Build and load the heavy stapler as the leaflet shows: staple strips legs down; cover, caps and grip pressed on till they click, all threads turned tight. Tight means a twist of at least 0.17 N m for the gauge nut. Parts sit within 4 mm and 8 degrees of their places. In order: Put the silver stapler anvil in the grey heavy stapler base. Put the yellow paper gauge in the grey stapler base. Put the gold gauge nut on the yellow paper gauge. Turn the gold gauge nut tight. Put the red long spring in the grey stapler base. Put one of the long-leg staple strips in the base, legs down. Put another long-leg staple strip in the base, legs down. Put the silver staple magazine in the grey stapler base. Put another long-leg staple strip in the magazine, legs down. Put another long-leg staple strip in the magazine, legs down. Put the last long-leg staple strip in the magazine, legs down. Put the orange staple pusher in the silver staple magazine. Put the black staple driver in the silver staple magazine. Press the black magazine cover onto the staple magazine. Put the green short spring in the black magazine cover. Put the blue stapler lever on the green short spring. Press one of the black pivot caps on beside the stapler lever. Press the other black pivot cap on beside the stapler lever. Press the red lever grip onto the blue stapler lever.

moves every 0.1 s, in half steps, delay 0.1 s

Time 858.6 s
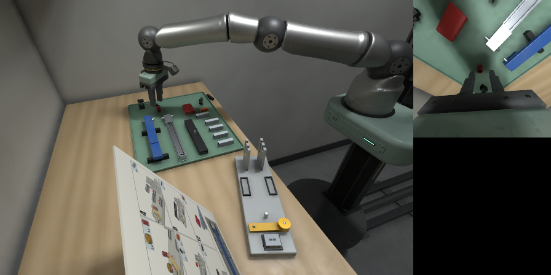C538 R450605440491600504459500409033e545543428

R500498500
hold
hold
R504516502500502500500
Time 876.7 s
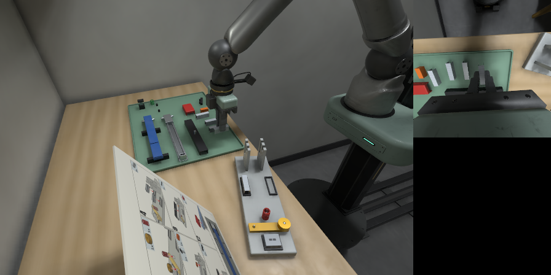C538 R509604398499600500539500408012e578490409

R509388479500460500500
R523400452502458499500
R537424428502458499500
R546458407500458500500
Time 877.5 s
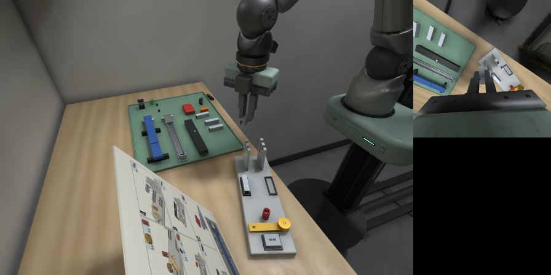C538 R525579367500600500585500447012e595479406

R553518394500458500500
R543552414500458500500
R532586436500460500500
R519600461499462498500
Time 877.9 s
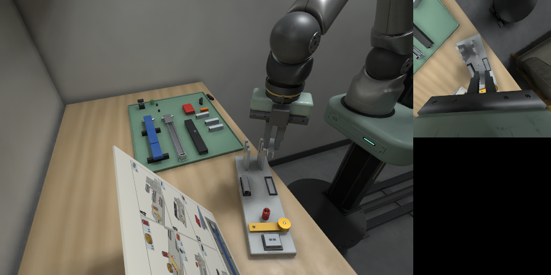C538 R535587346500600501597500477012e595481399

R510596481498466501500
R504574495498476501500
R501546497500486500500
R500522500
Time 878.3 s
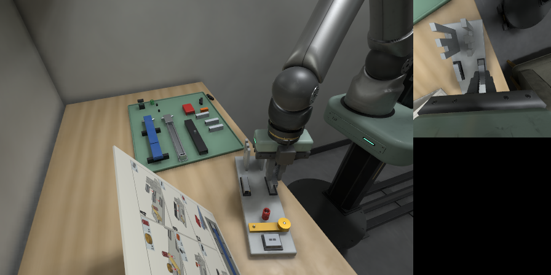C538 R537605342500600500600500499012e586488393

hold
hold
hold
hold
R498504501
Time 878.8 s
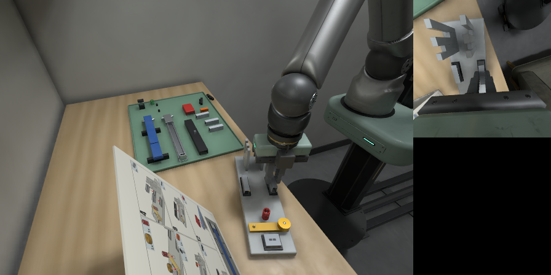C538 R537607342500600500600500501012e585489392

R498508501
R498510501
R501508502
R501508502
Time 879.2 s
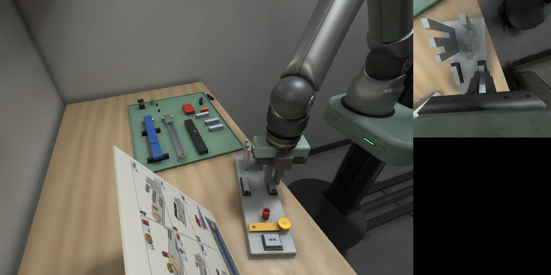C538 R537608342500600500600500500012e584490392

R500508500
hold
R500502500498500501500
hold
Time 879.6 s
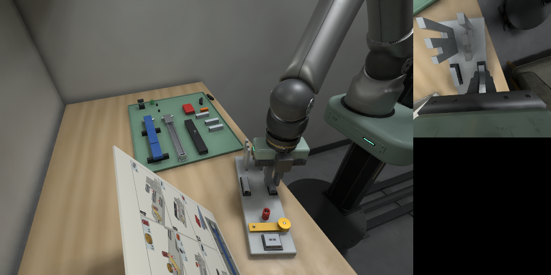C538 R537609343500600500600500500012e584491391

hold
R500502500500500500508
hold
hold
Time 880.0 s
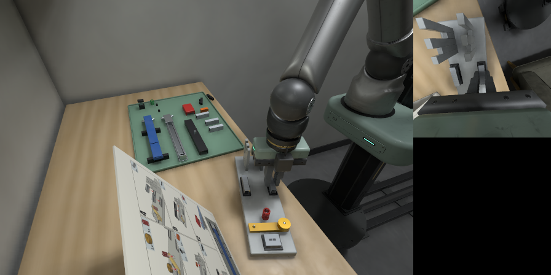C538 R537609343499600500600501500020e584490392

hold
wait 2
R500494500
R500486500
R498466501500498500500
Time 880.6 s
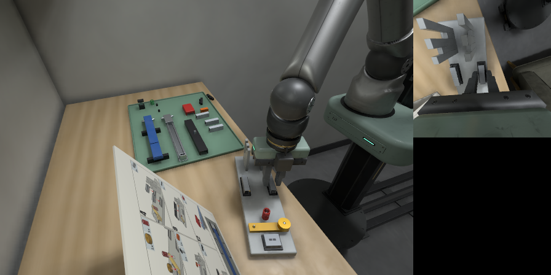C538 R537609343499600500600501500020e584490392

R495444503500496500525
R483422514500494500500
R467414530502492499500
R446436551500492500500
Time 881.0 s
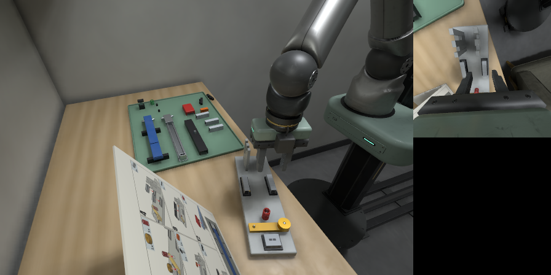C538 R534595345499600500600501504045e588486396

R429468566499492498500
R418490574501490497500
R417498577500490500500
R415500578501492502500
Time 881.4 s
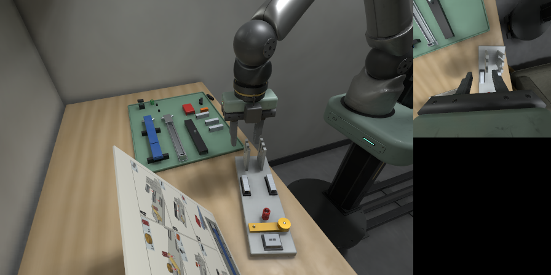C538 R516588361500600500599500512045e583487406

R415502578500492500500
R416502575500492500500
R417500577501492502500
R417500577501490502500
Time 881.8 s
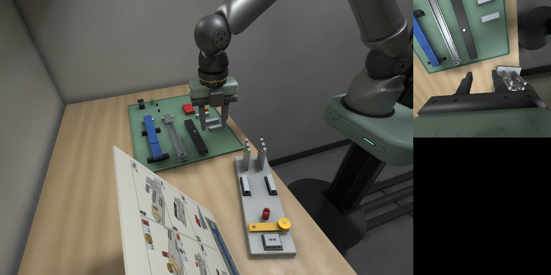C538 R500588377500600500598500517045e576491411

R416500575500490500500
R416500575500492500500
R418504574501492502500
R421522572501490502500
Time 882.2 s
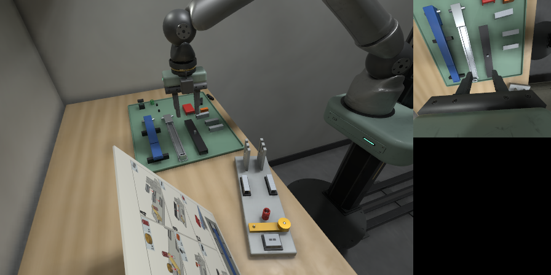C538 R482588393500600500597500524045e566501417

R431542565500492500500
R450562545500492500500
R471572526501494502500
R487560510499496503500
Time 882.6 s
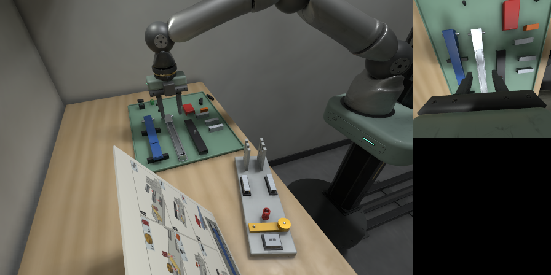C538 R469599406501600500595499531045e555516422

R498540504
R500518500500498500500
hold
hold
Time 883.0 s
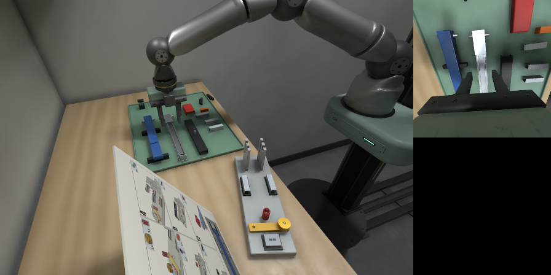C538 R468606406500600500595500533045e553521423

hold
R502512499
R502526499
R500534500
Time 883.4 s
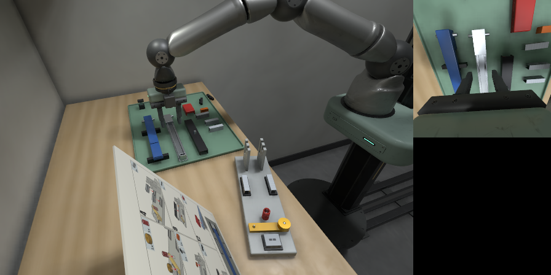C538 R468608406500600500595500533045e552521423

R500532500
R500524500
R500516500
R500508500
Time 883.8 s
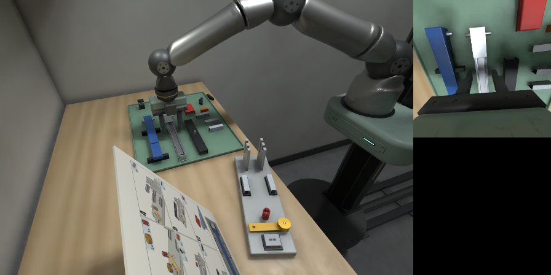C538 R468614406500600500595500533045e551524422

hold
hold
R500500500501500502473
hold
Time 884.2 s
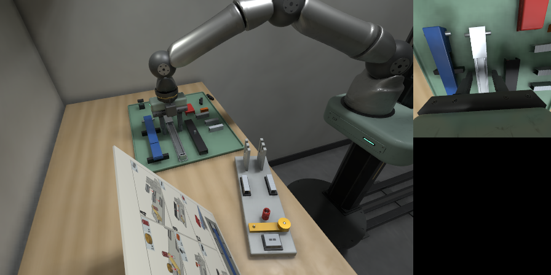C538 R468615406500600500595500533044e551524422

R500500500500500500500
hold
hold
hold
R500488500
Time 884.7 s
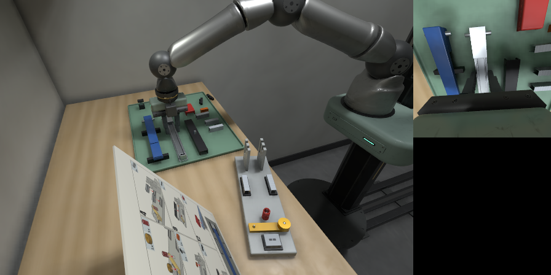C538 R468615406500600500595500533027e551524422

R500472500
R502442499500504500500
R506418494500508500500
R517398481500508500500
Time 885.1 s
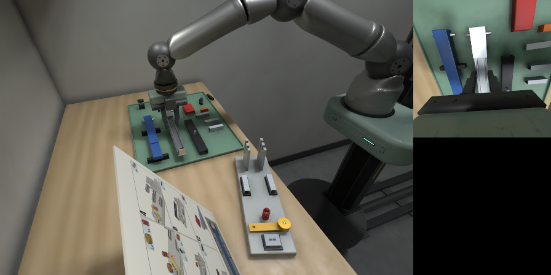C538 R468604406500600500596500530027e554519422

R533398465500510500500
R556428441500512500500
R576464423500510500500
R584488413500510500500
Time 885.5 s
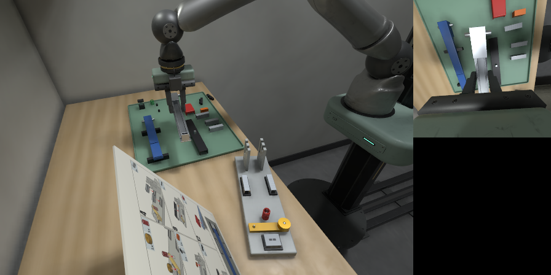C538 R478589396499600500597501523027e561507419

R586496412499510498500
R588500411499510498500
R588498411500512500500
R588498411500512500500
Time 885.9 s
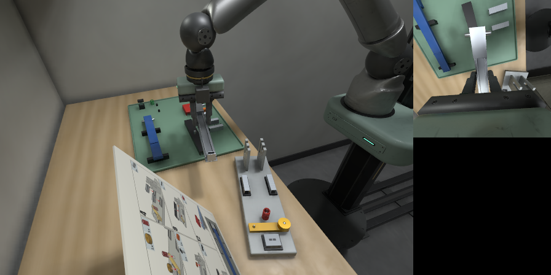C538 R497588376499600500599501515027e572495412

R585498410499510498500
R585498410499510498500
R586500412500510500500
R581504420502510499500
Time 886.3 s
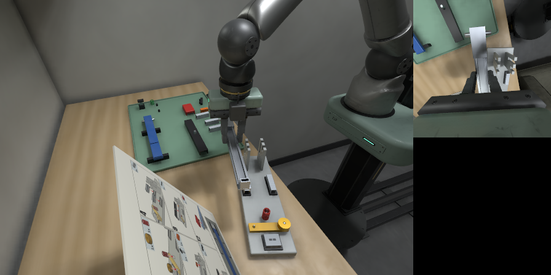C538 R518588354499600500600501505027e583487401

R568510429500508500500
R545518454499506498500
R526520476
R508514491
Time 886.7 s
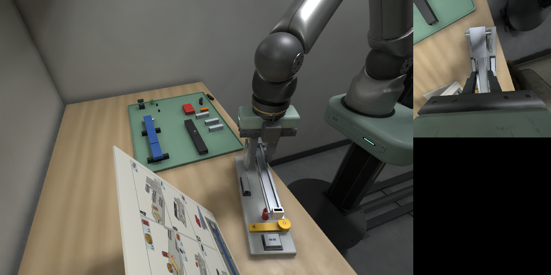C538 R528591344500600500600500500027e586487396

R502504496500500500500
hold
hold
R500500500
R500504500
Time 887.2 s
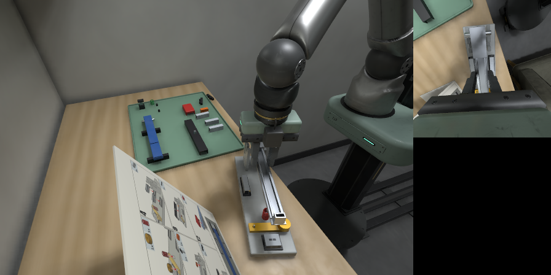C538 R529592343500600500600500500027e586487395

R500508500
R500508500
R500508500
R500510500
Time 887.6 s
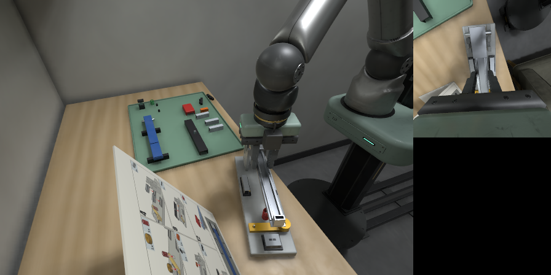C538 R529595343500600500600500500027e585488395

R500510500
R500508500
R501508502
R500508500
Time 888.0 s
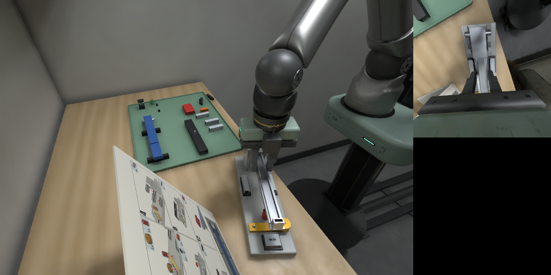C538 R529597343500600500600500500027e585489395

R500508500
R500508500
R500508500
R500510500
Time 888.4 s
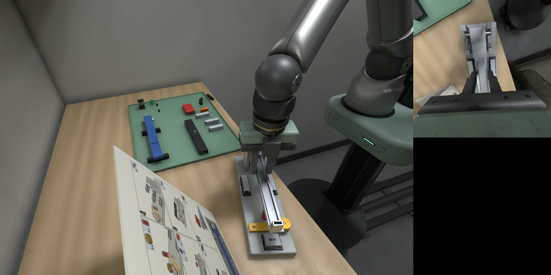C538 R529599343500600500600500500027e584489394

R500510500
R500508500
R500508500
R500510500
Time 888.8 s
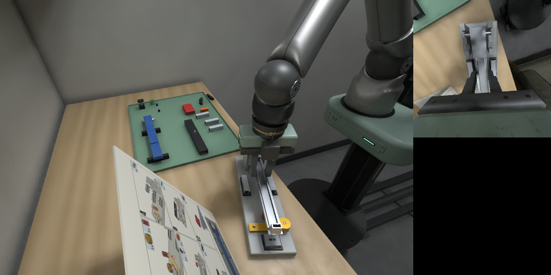C538 R529601343500600500600500500027e583491393

R500510500
R500508500
R500508500
R500508500
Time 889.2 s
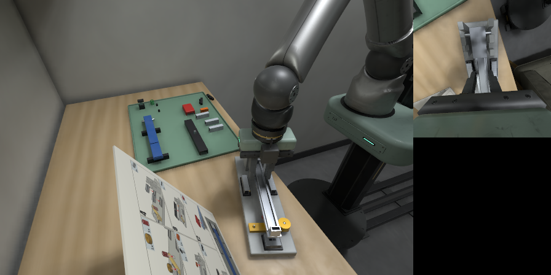C538 R529604343500600500600500500027e582491393

R500506500
hold
hold
hold
R500500500500500500510
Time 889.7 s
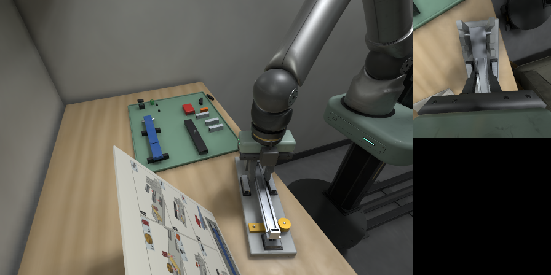C538 R529605343500600500600500500027e581492393

R500500500500500500507
hold
hold
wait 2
R503484501
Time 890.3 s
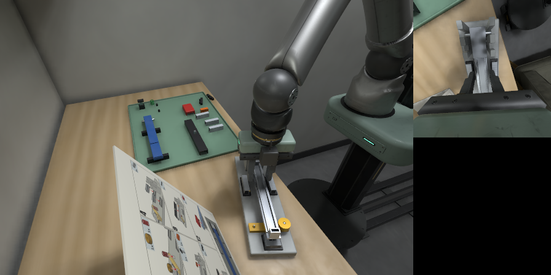C538 R529605343500600500600500500034e581492393

R501464502500502500500
R498436508500514500500
R491418521500530500497
R479426556500540500500
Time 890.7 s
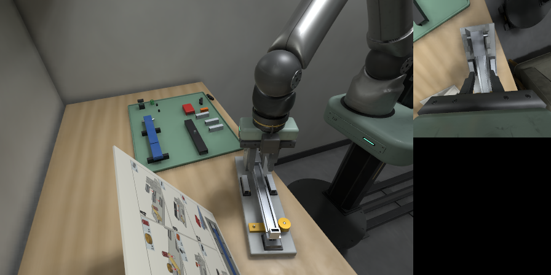C538 R529594344500600500600500493034e585489395

R467450588500546500500
R460476608500548500500
R459492613500548500500
R458500616500546500500
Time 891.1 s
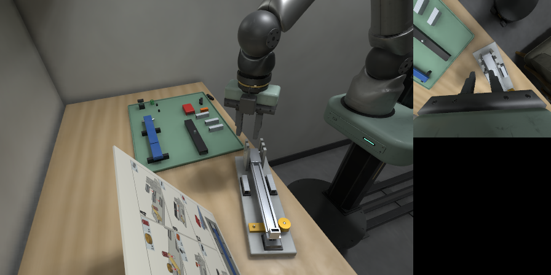C538 R522585364500600500591500459031e590483403

R456500617500546500500
R457500619500548500500
R458504616500548500500
R461526605500546500500
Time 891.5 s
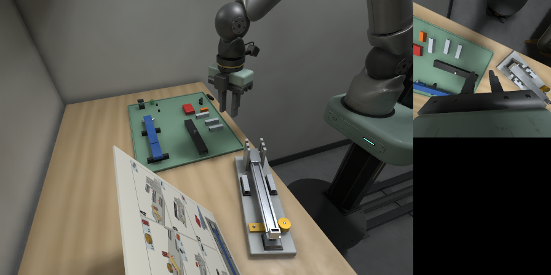C538 R512585390500600500570500429031e589482410

R466554590500546500500
R478580563502544499500
R488588535501538502500
R494572513501526502500
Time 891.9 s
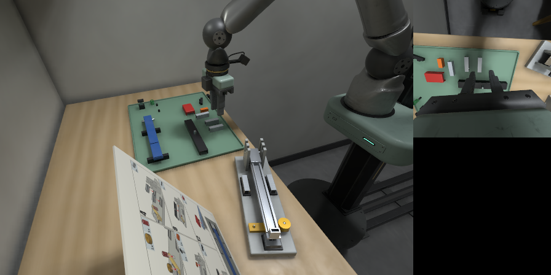C538 R506598407500600500542500409031e581487414

R500546504500516500500
R502522499
hold
R500500500
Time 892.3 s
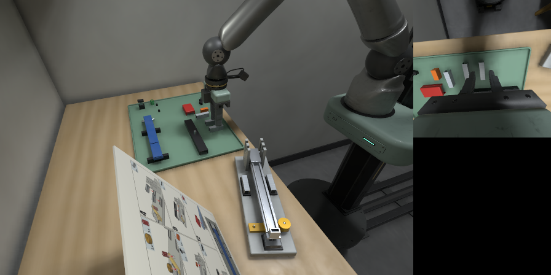C538 R506607408500600500532500405031e575491413

hold
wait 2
R500512500
R500526500
R500528500
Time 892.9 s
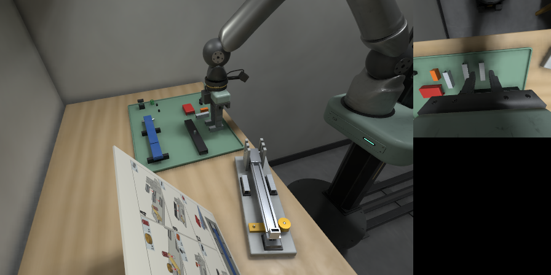C538 R506609408500600500533500405031e575492413

R500520500
hold
R500502500
R500500500500500500479
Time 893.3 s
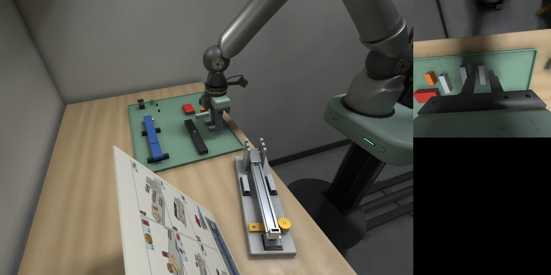C538 R506613408500600500533500405031e573494413

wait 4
R500500500500500500497
hold
hold
R500488500
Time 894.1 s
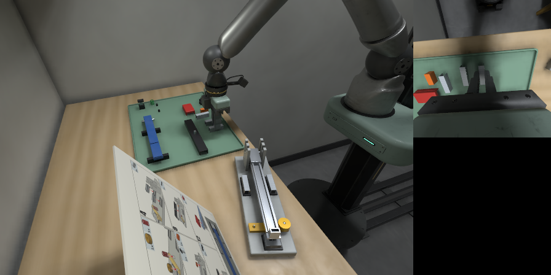C538 R506613408500600500533500405012e573494413

R500472500500498500500
R501446497500490500500
R502424492500480500500
R507404475500470500500
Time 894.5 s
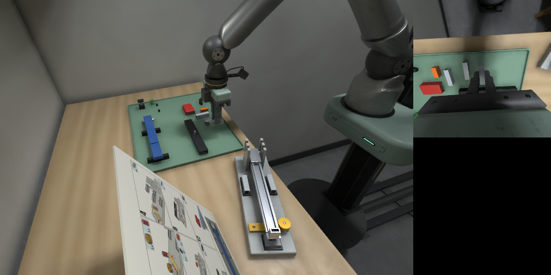C538 R506604408500600500538500407012e576491414

R511400455500464500500
R518430423500464500500
R526468396500464500500
R530490382502462499500
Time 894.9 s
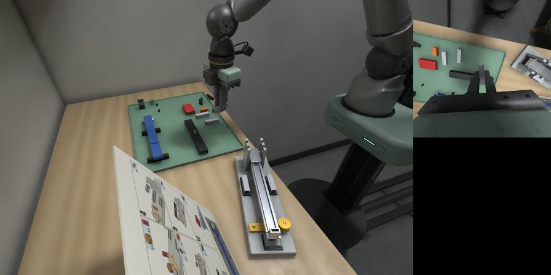C538 R509587395500600500560500420012e585484413

R531498381500462500500
R530502382500464500500
R527500381500464500500
R529500380500464500500
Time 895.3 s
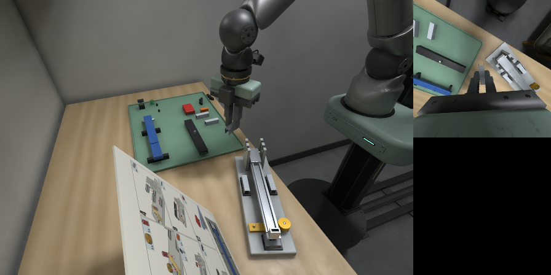C538 R515586368500600500581500441012e587484405

R530500382500464500500
R531500381500464500500
R531502381499464498500
R530502382497464499500
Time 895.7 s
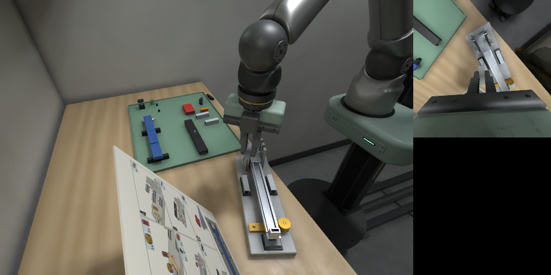C538 R522586342500600501594500466012e586488395

R527506386498464501500
R525524398500466500500
R519542420500470500500
R510544453500480500500
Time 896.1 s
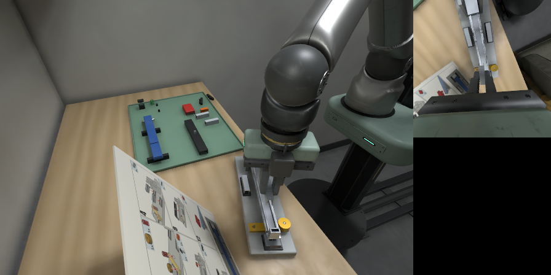C538 R528590318500600500600500492012e583495383

R504534482498488501500
R502520495
hold
hold
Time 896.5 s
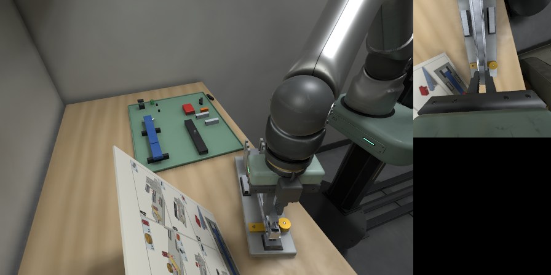C538 R529596314500600500600500500012e580500379

hold
hold
R500504504
R501508506
R502510503
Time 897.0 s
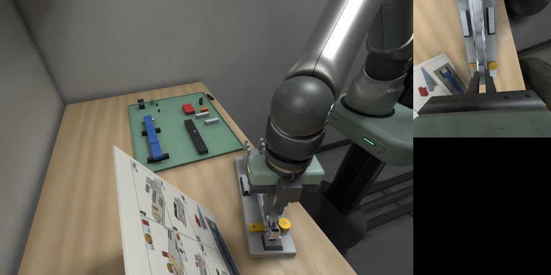C538 R529597314500600500600500500012e580500379

R500510500
R500512500
R500512500
R500512500
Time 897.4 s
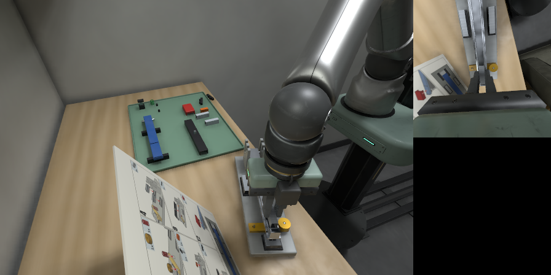C538 R529599315500600500600500500012e580501379

R500512500
R499510498
R501510497
hold
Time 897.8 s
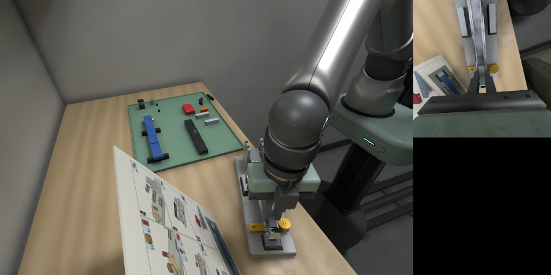C538 R529601314500600500600500500012e579502378

R500502500
hold
hold
R500500500500500500508
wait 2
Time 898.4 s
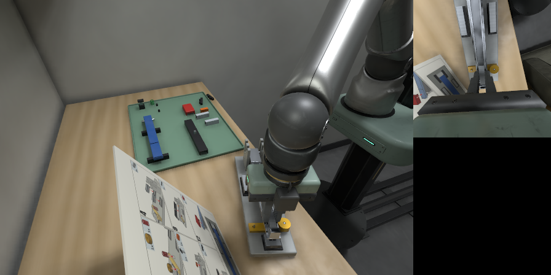C538 R529602314500600500600500500012e579502378

hold
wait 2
R500496500
R498486501
R497464506500508500500
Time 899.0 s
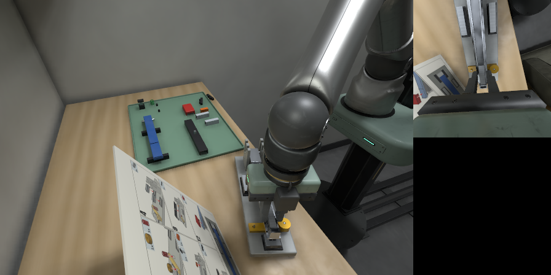C538 R529601314500600500600500500020e579502378

R496446518500516500511
R487444551500524500500
R478456586502530499500
R472476608500534500500
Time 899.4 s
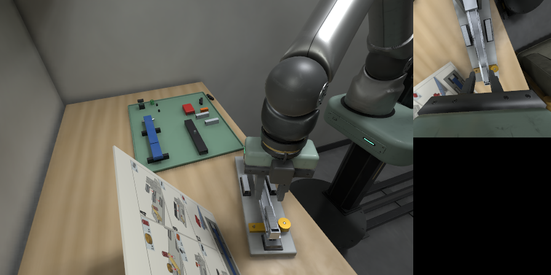C538 R526590325500600500598500482031e583494385

R471492611500534500500
R470498614500534500500
R469500616500534500500
R469500616502534499500
